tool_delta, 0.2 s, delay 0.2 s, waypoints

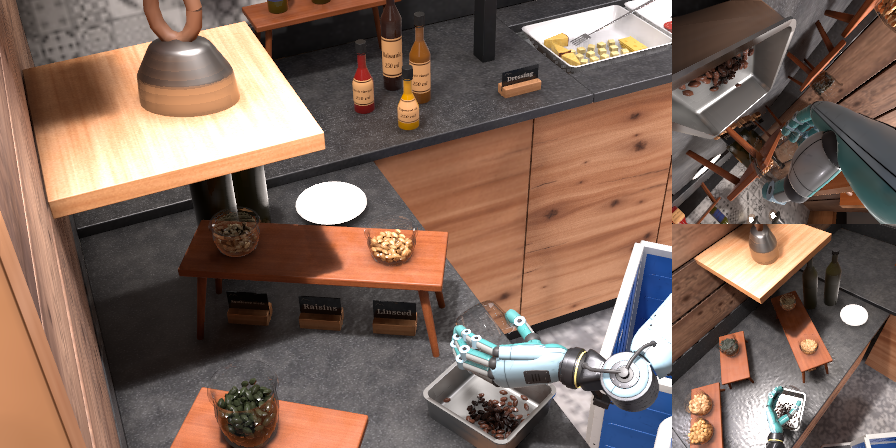R 183 1103 1130, -37 0 93, -91 23 -36, 83, tips 18 7 148, 25 109 149, 5 105 149, -15 102 145, -33 104 130. Camera 1275, -4 60 80, 100 7 0

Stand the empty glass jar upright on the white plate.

R430439616509581556486t500531497i499482500m500488499r500500500l500501500
